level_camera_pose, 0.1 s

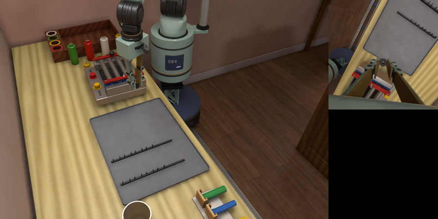R -130 806 1046, 0 100 -1, -66 0 -75, 28. Base. Camera 980, 0 68 73, 100 0 0
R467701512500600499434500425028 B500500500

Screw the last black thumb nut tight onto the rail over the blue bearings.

R464699517500600500457500410017
